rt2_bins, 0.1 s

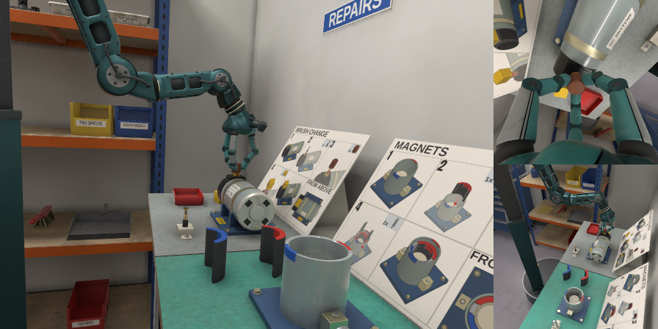R 442 -269 145, -1 0 -100, -69 73 0, 21, tips 0 -18 151, 17 10 151, -16 9 151. Base. Camera -402 -761 296, 87 47 -15, 49 -87 7

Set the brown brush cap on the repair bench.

0 128 128 135 128 128 128 217 128 128 128 128 128 128 128 128 128 128 128 128
